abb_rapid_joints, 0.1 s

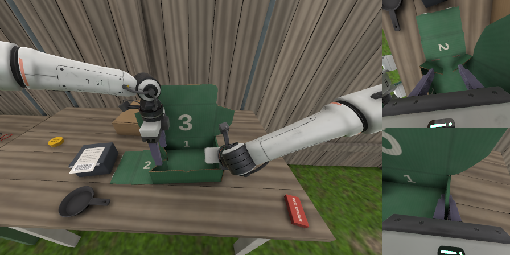R joints 110 23 -130 120 -139 63 -65, 525 -100 38, 69 2 -72, 4 -100 1, 9. L joints 118 24 -123 93 -64 70 -33, 479 124 87, 0 0 -100, 100 1 0, 79. Torso joints 289. Base. Camera 154 1 470, 78 1 -62, 2 -100 0
T_ROB_R: MoveAbsJ [110.3,22.9,-130.2,120.2,-138.8,63.3,-64.6], vmax, fine, tool0;
T_ROB_R: g_MoveTo 8.7;
T_ROB_L: MoveAbsJ [118.3,24.0,-123.5,93.4,-63.7,69.7,-32.8], vmax, fine, tool0;
T_ROB_L: g_MoveTo 79.1;
Set_torso [289.1];
Set_base [0.0,0.0,0.0];

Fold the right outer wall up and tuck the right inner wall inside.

T_ROB_R: MoveAbsJ [106.7,22.2,-131.5,120.7,-148.1,68.0,-58.4], vmax, fine, tool0;
T_ROB_R: g_MoveTo 6.9;
T_ROB_L: MoveAbsJ [117.3,24.0,-124.2,93.7,-64.6,68.2,-32.3], vmax, fine, tool0;
Set_base [0.0,-0.2,0.0];
